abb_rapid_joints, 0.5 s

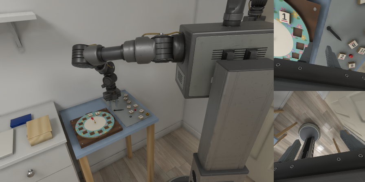R joints -31 139 43 113 -72 37 150, 454 -358 487, 0 0 -100, 0 -100 0, 110. L joints 69 78 -106 104 -56 -13 -35, 341 537 82, 0 1 -100, 52 -85 -1, 36. Torso joints 913. Camera -621 376 755, 86 -1 -50, -3 -100 -4
T_ROB_R: MoveAbsJ [-30.5,139.5,42.6,112.8,-71.9,37.3,149.8], vmax, fine, tool0;
T_ROB_R: g_MoveTo 110.0;
T_ROB_L: MoveAbsJ [69.4,77.6,-106.1,103.7,-55.6,-12.6,-35.4], vmax, fine, tool0;
T_ROB_L: g_MoveTo 35.9;
Set_torso [912.8];

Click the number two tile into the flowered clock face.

T_ROB_R: MoveAbsJ [-30.5,139.4,42.7,113.0,-71.8,37.2,150.0], vmax, fine, tool0;
T_ROB_L: MoveAbsJ [66.5,64.1,-108.1,110.5,-55.4,-22.7,-15.7], vmax, fine, tool0;
Set_torso [913.6];
